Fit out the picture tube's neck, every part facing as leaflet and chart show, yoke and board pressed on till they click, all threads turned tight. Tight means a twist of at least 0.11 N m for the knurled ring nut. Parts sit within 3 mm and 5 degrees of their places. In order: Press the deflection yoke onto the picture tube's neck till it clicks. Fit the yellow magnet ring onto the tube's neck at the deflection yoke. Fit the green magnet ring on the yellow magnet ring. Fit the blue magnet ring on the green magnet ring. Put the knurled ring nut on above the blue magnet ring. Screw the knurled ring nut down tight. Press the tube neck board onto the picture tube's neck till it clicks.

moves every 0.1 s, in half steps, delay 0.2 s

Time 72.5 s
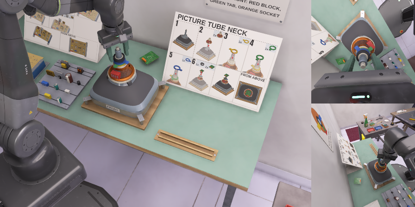C551 R459721487500600500427500431051e408610431

R500498500500382500500
R500498500500384500500
R499500497500384500500
R499500497500382500500
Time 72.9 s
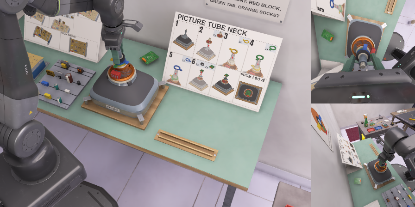C551 R459721487500600500507500400051e408610431

R499498497500382500500
R501498498500382500500
R501498498500382500500
R498500499500384500500
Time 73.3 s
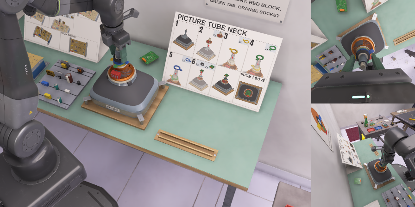C551 R459721487500600500582500443051e408609431

R498500499500384500500
R498500499500382500500
R501498498500382500500
R499498497500382500500
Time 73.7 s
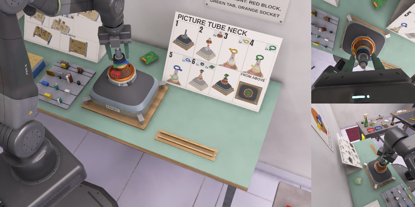C551 R459721487500600500596500527051e408610431

R499498497501390498460
R498498499501432498460
R498498499500476500460
R501500498
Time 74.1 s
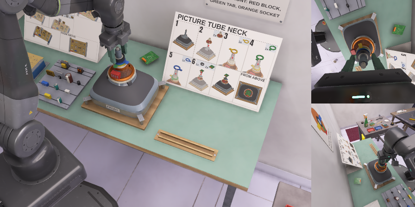C551 R459721487500600500553500585051e408609431

R499500497500500500460
hold
hold
hold
R499500497500546500500
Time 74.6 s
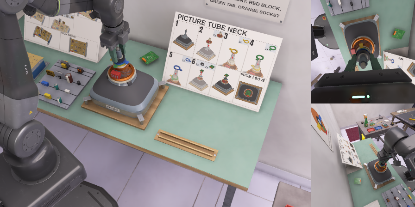C551 R459721487500600500551500586040e408609431

R499500497500590500500
R499500497500606500500
R500500496500606500500
R500500496500606500500
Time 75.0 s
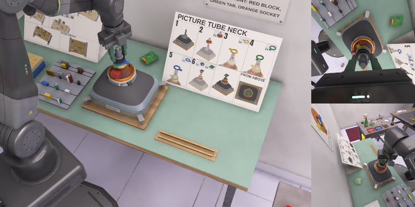C551 R459721487500600500588500548041e408610431

R500500496500606500500
R499500497500608500500
R499500497500608500500
R499500497500606500500
